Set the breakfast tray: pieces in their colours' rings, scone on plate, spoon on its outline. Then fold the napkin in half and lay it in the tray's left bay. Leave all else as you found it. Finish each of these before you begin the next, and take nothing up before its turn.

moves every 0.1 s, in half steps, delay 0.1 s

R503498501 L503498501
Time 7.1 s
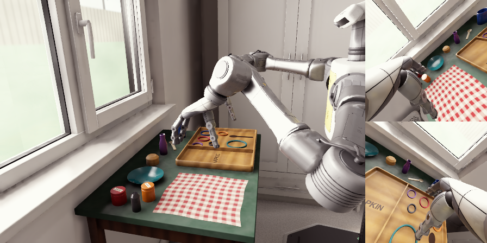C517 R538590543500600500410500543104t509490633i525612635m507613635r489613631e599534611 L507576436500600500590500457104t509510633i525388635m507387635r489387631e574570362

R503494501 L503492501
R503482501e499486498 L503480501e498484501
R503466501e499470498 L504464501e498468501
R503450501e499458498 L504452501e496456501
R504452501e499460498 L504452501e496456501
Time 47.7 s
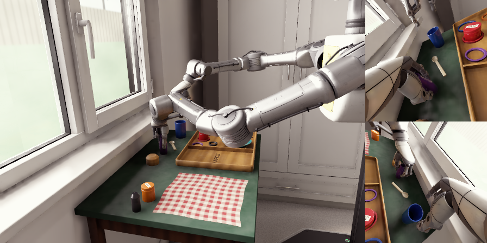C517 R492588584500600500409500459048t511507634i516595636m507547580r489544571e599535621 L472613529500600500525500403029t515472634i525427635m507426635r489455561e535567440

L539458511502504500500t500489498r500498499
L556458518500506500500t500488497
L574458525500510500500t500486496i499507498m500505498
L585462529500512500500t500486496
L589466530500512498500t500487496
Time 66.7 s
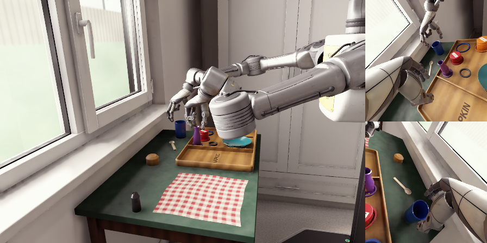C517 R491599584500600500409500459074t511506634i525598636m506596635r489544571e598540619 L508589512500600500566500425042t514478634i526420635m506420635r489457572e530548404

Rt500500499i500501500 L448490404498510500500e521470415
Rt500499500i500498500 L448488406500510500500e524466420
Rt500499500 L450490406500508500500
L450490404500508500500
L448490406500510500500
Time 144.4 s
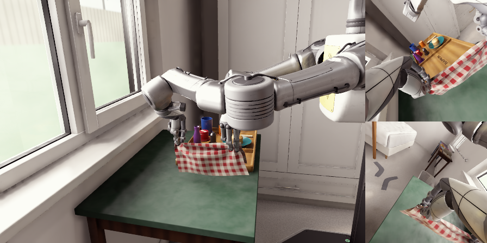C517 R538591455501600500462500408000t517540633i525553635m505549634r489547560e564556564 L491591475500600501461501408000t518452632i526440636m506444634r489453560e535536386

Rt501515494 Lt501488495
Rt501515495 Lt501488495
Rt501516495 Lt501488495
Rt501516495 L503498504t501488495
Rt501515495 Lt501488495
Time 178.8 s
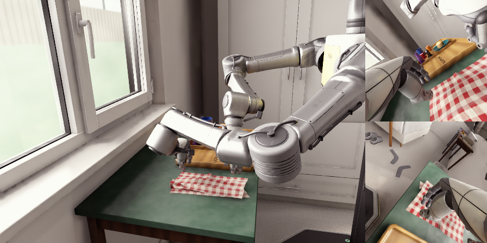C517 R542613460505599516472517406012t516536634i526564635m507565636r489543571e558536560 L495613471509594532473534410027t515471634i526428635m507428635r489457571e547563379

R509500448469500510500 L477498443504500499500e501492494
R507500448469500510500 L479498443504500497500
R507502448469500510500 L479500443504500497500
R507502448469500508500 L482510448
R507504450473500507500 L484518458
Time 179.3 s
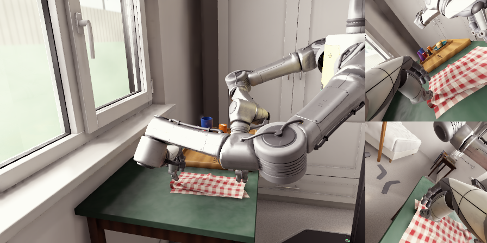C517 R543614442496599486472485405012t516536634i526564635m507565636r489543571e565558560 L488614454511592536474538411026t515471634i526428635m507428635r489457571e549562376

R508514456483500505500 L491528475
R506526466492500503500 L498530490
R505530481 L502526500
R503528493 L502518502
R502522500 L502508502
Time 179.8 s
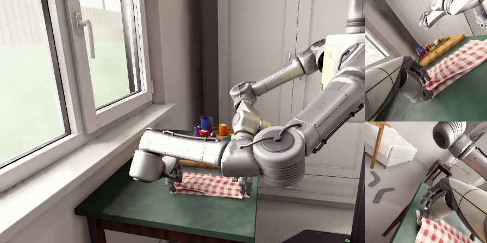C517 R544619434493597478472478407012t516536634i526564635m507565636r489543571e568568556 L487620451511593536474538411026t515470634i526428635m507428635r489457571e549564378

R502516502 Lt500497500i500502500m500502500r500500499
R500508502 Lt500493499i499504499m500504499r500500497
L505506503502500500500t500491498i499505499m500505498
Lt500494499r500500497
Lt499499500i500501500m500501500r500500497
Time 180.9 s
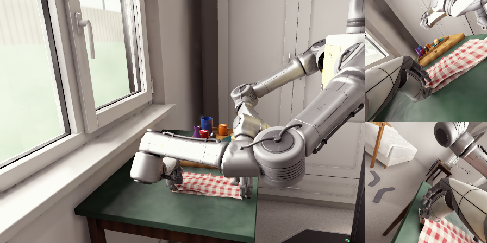C517 R544621434493597478472477407011t516537634i526564635m507565636r489543571e569570555 L487621451511592536473538411014t517462633i526432635m507432634r489456566e549565378

Lt499504501i500501500r500501502
Rt500498501 Lr500500502
hold
Lr500500501
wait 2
R500504498 L500502498t499505501m500500501r500500501
R499504492 L499502494
R498504488 L498502488
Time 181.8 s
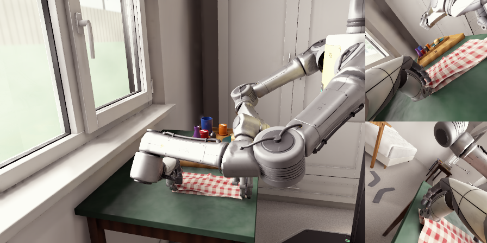C517 R544621434493597478472477407013t516535635i526564635m507565636r489543571e569570554 L487621451511593536473538411013t517461633i526433635m507432635r489456570e549565378

R495506485 L497502482m500501500
R494506479t501503499 L496502476
R493508473 L495502474t499505502
R492508469t501507498 L493502473
R492508467t501508498 L493500473
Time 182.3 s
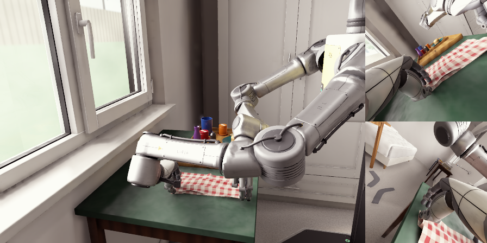C517 R542621429494598479472478407017t515531635i526564635m507565636r489543571e568569548 L485622446511592537473538412011t517460632i526433635m507433635r489456570e549565378

R490508467t502508498 L493500473t499506502i500501500m500501500
R490506467t501508499 L493502473
R490504467 L491502473
R490504467 L491500473t499506502i500501500m500501500
R488502468e493486465 L491500475
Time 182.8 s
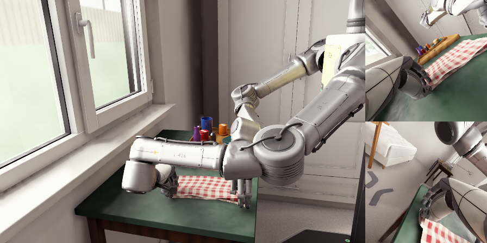C517 R539621420494598479472478406010t516538634i526564635m507565636r489543571e567568539 L483622439511592537474539412008t517458633i526434635m507434635r489456570e548564378

R486502468e487472464 L489500476m500501500
R486502468e487466462 L489500476t499506502i500501500m500501500
R486502470t500501500e489466461 L491500475
R488502470t500500499e495476460 L491500475i500501500m500501500
R488502470t500499500e501486461 L489500476t499505501i500501500m500501500
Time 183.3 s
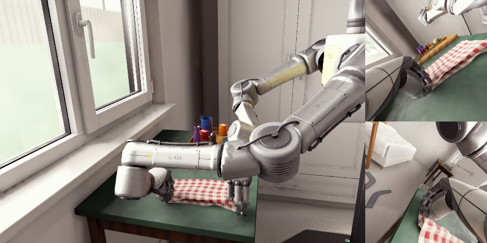C517 R535621412494597479472478407009t517539634i526564635m507565636r489543571e564559529 L480622432511592537474539412006t517458633i526435635m507435635r489456570e546562380

R489502472e503492463 L492500477i500501500m500501500
R489502474e504494467 L494500481
R492502477e504496469 L495500485
R492504481t500501500e505496473 L496500489
R493504483e506498477 L499498494
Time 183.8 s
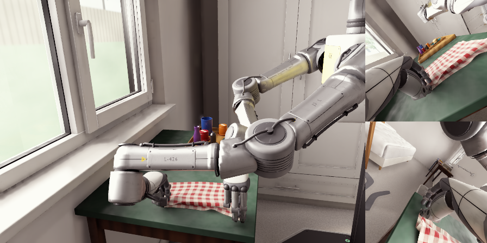C517 R532621405494597479472478407012t516536634i526564635m507565636r489543571e564556521 L477622427511592537474538412005t517458632i526436636m507436635r489456570e544561383

R494504487e505500481
Re504502489 L502500498
Rt501503499
hold
hold
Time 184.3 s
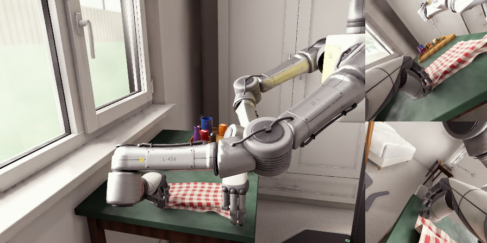C517 R531621403494597479472478407013t516536634i526564635m507565636r489543571e564556519 L477622426511592537473538411006t517458632i526436636m507436635r489456570e544561383

R502492500
R502480500t500503500
R500466502t500501500
R500458510t500499500
R491462530502500500500t500498500
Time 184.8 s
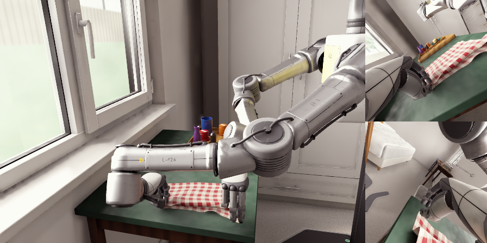C517 R531617403493597478472477407010t517538634i526564635m507565636r489543571e563552521 L477622426511592537473538411005t517457632i526436636m507436635r489456570e544561383

R482474548506500499500e479448530
R477486561513500495500e478430524
R474494568519500492500
R472496568523500494500
R470496571525500493500e491438506
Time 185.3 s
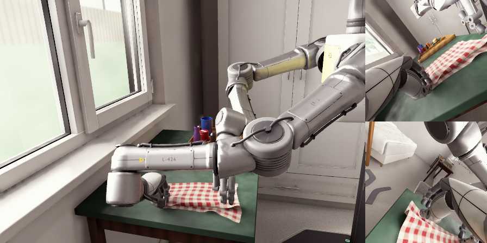C517 R525612418496599489471488405012t516536634i526564635m507565636r489543571e557536528 L477622426511592537473538411005t517457632i526436636m507436635r489456570e544561383

R472498570525500491500e496462509
R472498570527500491500e496476501
R474498568527500493500e498478498
R472498568525500493500 L504498501
R472498568525500493500 L504490501
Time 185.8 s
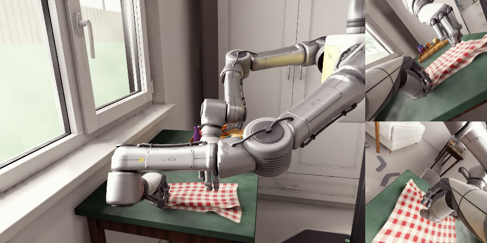C517 R517612437503599512471512405012t516536634i526564635m507565636r489543571e556527531 L477622426511592536473538411005t517458632i526436636m507436635r489456570e544561382

R472498570523500494500 L504480501
R472498570519500494500 L511470502502500500500
R474500568513500495500 L519466505506500499500t499503501i500498500m500498500r500501501
R480514557508500499500 L536474506510500498500t499506501i500495500m500494500
R488522537e501514506 L540486507512500498500t499507500i500493500m500492500r500500501e523506471
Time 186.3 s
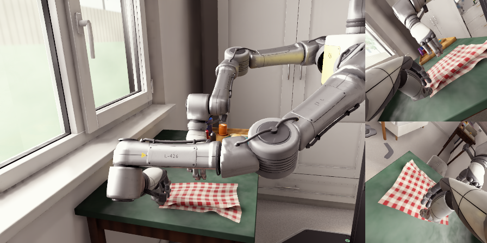C517 R509613456509596528473529408012t516536634i526564635m507565636r489543571e556527535 L479616427511591539474540412013t516464634i526435635m507435635r489457571e548560376

R497512517 L525494502
Li500497500
R502498502
hold
hold
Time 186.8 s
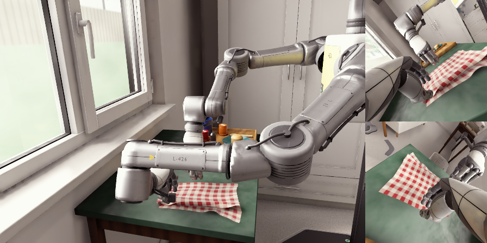C517 R508615459509595529473530409012t516536634i526564635m507565636r489543571e556527536 L484615427512590543474544414026t515470634i526429635m507428635r489456571e550560373

R504500501 L504498501
L505500503
hold
R503500504 L502500502
hold
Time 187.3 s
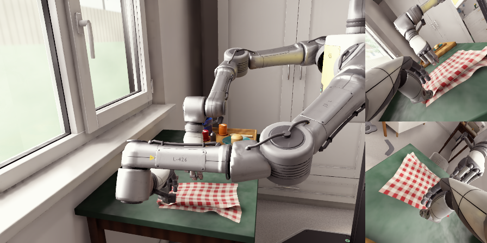C517 R508616459509595529473530409012t516536634i526564635m507565636r489543571e556527536 L484616427512590543474544414026t515470634i526429635m507428635r489456571e550560373

hold
R507500503 L511498502
R511502504 L520496500502500500500
R513506506 L526496499506500499500
R513508506 L531496500508500499500
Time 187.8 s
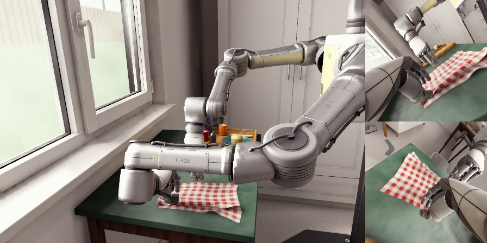C517 R509617460509595529473530409012t516536634i526564635m507565636r489543571e556528537 L487616427513589544474546415026t515470634i526429635m507428635r489456571e553561370

R509512504 L535498500506500497500
R506514501 L534502498506500497500
R504512501502500500500 L524510500
R502510502 L513518502
R502508502500500500500 L504518501
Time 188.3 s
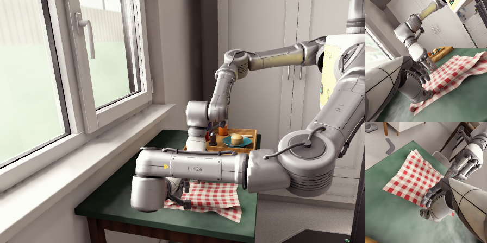C517 R510620461509595530473531409012t516536634i526564635m507565636r489543571e556530537 L493618427514587548475550417026t515470634i526429635m507428635r489456571e558564366

R502504502 L502512502
R502500502
Ri500501500 L504500501
hold
Lt500502501
hold
R502500502i500501501
hold
R503502504i500502501
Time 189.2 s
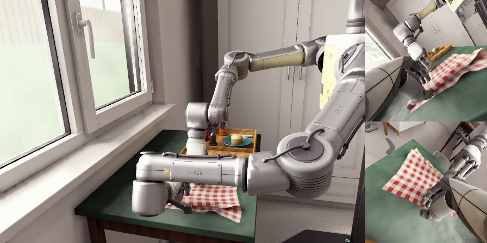C517 R510621460509595529473531409011t516537634i525563635m507565636r489543571e556531536 L493620427514587548475550417025t515469634i526429635m507428635r489456571e557565367

R503502504 Lt499503500
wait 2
Ri501503501
Lt499504501
hold
Ri500504501
hold
R505502505 L502502500
R506502509 L502502498
R507502515 L501502496t499505501
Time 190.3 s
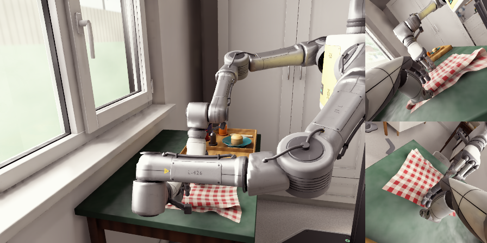C517 R510621461509595529473530409012t516537634i525565636m507565636r489543571e556530537 L493620427514587548475550417024t515469634i526429635m507428635r489456571e557565367

R510504523i501503500 L501500494
R513506528i501500500 L500500490t499507501
R514506532 L498500488
R515506536i500497500 L498500488t499508501
R515506538i500496499 L499500486
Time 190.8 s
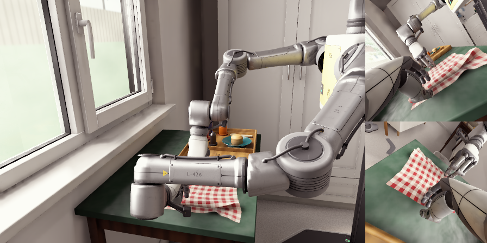C517 R513621467508595529472530409014t516537634i526569636m507565636r489543571e556529544 L492620424514587548475550417024t516468634i526429635m507428635r489456571e557565368

R515506536 L499500486t498509501
R514506534i499497499 L497500486
R513504528i499497500e501496518 L498500488t498509501
R511504526i499498500e500496512 L500500490
R510502523 L501500492t498509502
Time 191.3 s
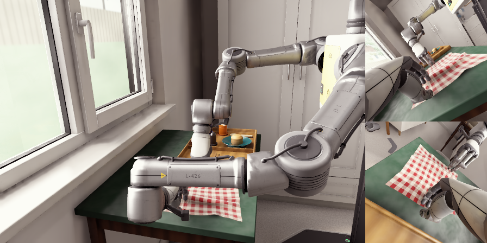C517 R515621474508595529472530409012t516536634i525564635m507565636r489543571e556527552 L491620421514587548475550417025t515469634i526429635m507428635r489456571e556564368

R510504521 L501502492t498510502
R507504515
R506502511 L501500496
hold
Ri501500500 Lt498512501
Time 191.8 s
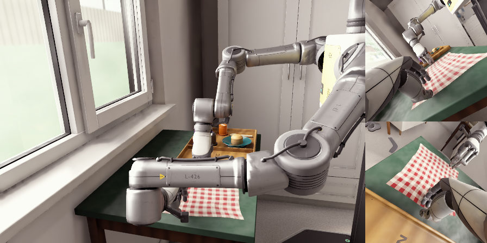C517 R516621477509595529473530409011t516536634i526564635m507565636r489543571e557526554 L491620419514587548475550417025t515469634i526429635m507428635r489456571e556564368

L502502500
Lt498512501
R503502504
R503500504 L502500500t498512502
R503492504 L502490500t498513502
R504478501t500498501i500503500m500502500 L501480504498500500500t497515501i500498500m500498500
R507464493t499494501i500507500m500506500 L500470512496500503500t497516500i500494500m500495500
R511460482498498500500t499491500i499509500m500509500 L498466525491498504500t498514499i500491500m500492500
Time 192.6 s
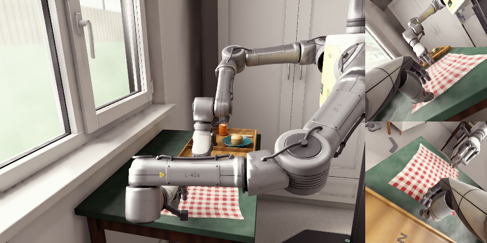C517 R517619477509595529472531409014t516535634i526566635m507566636r489543571e557524555 L491618420514587547475549417038t513481635i526427635m507427635r489456571e556562367

R520472466492496501500t498490500i500510501m500511500 L494474544481496506500t500500499i500492500m500493500
R527486450488496502500t498489499i500511500m500511499e497502484 L489486559473494507500t501494499e488480502
R531494439485494505500m500508500e498510480 L488492565469492510500t501492500m500498500e483478505
R533498435483492505500e498520480 L489496563467492510500e479478510
R534498433480492504500t500498500e499526482 L489496563469492508500e473480519
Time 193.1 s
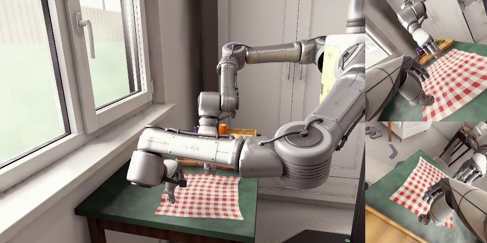C517 R522614464505598521476521405044t514521634i526581635m507581635r489543571e556524552 L488614432507596527477528407047t513482634i526418635m507418635r489456571e554556366

R535500435480494504500 L489496561471492507500t500499500
R531500439482494503500 L490496555473494507500
R528500444484494503500 L492496546479494506500
R525500451486496503500 L494496536485496505500
R523498459488496502500 L496498525491498504500
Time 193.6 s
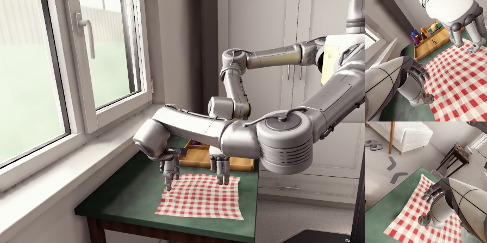C517 R530614446502600506481506402046t513520634i526581635m507582636r489543571e556531547 L484614446501600503482503402046t513480634i526418635m507418635r489456571e547553372

R519498470492496501500 L499498514
R512498479494498501500 L503498506498500500500
hold
R504500497
hold
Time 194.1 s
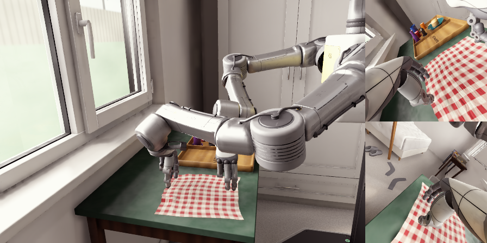C517 R532614440501600500483500401046t513520634i526581635m507582636r489543571e556534545 L484614448500600499482499402046t513480634i526418635m507418635r489456571e546553374

hold
R502506502498500502500 L500506498502500500500
R502514500 L500516498
R501520496498502500500 L500522498504500499500
R501524496496502501500 L499524496
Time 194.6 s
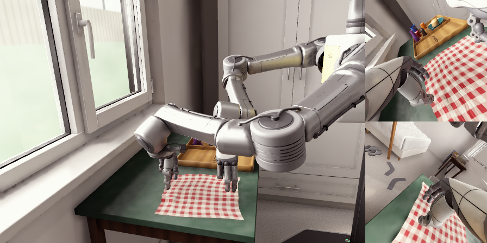C517 R532616439500600499483499401046t513520634i526581635m507582636r489543571e557537545 L483616448501600501482501402046t513480634i526418635m507418635r489456571e547555374

R502524498 L501522496
R502518500498500502500 L502518500
R502514502 L502514502500500502500
R502510502 L502510502
hold
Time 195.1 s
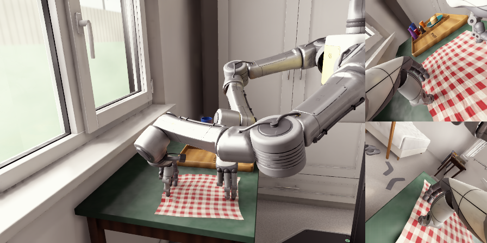C517 R532622439499600498483498402046t513520634i526581635m507582636r489543571e558542544 L483622447500600502482502402046t513480634i526418635m507418635r489456571e547557375

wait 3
Rt500501500
R502502502 L502502502
R502504502
L502504502t500500499
Rt500501501
hold
Lt500499500
hold
hold
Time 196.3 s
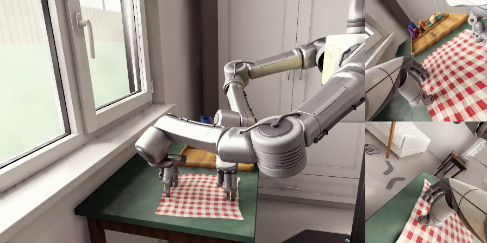C517 R532622439499600499483498402045t513520635i526581635m507582636r489543571e558542544 L483622447500600502482502402046t513481633i526418635m507418635r489456571e547558375

R502506502500500500500t500501500
R502506500502500500500 L502502502498500500500t500498501
R504504499
R506504501 L500502500
Rt500501499 L498502500
R506504501 L498502502
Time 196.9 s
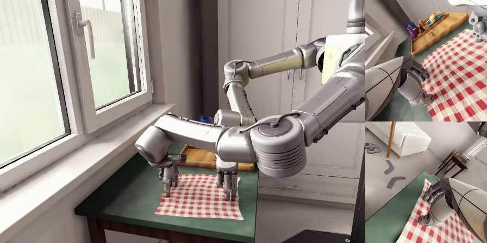C517 R532622438499600500483500402045t513520635i526581635m507581635r489543571e557541543 L483622447500600501483501402045t514480634i526418635m507418635r489456571e547557376

R506504501 L498502502
hold
Rm501501500
Ri500501500
Rt500502500i500499500m500499500 Lt500497500i500502500m500502500
Rt501505500i500496500m500495500 Lt501495500i500505500m500505500
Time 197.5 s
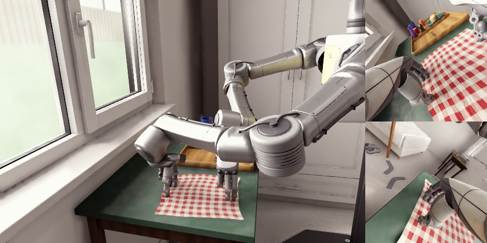C517 R532622438499600499483499402045t514520634i525581635m507582635r489543571e558542544 L482622447500600501483501402045t514479634i526419635m507419635r489456571e547557376

Rt501508500i500492500m500491500 Li500505500
R504504501t502510500i500496500m500495500 Lt501494500i500505500m500505500
Rt501505500i500495500m500495500 Li500505500m500505500
Rt500500499i500495500m500497500 Lt501493500i500505500m500505500
Ri500495500
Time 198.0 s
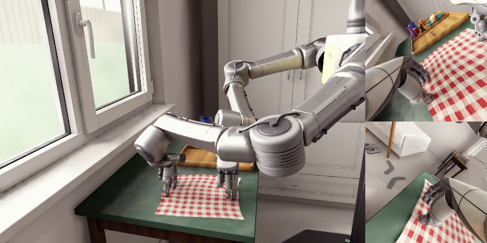C517 R533622438499600500483499402036t514522634i525577636m507573635r489543571e558541543 L482622447500600500483500402035t514478635i526427635m507427635r489456571e547557376

Rt501507499i500497499m500498499 Lt501490498i500503499m500503499
Rt502520496i499492498m500493497r500500497 Lt502478495i499509498m500508497r500500497
Rt503531492i499486496m499488495 L503502504t503471492i498512497m499512496
Rt503529490i498483495m499487495r500500497 Lt502481494i499508498m499508497r500500497
Rt501516494i499487496m499491497r500500497 Lt499496499m500503500r500500497
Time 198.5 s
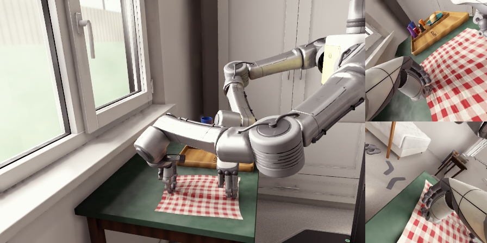C517 R533623438499600499483499402002t518546628i525566633m506562631r489543569e558542544 L482623447500600501482501402001t518454630i524438633m506437632r489456569e547557376

R504500501t496478508i502509504m501511505r500500503 Lt498505503i500500501m500499502r500500497
R502498502t495472508i502511504m501516506 Lt498507503i500498501m500498502r500500497
Rt495472507i502513504m501512504 Lt498504502i500500501m500500501r500499497
Rt498486503i502511503 Lt499500500m500501500r500499497
Ri501509502 Lt499499500r500499497
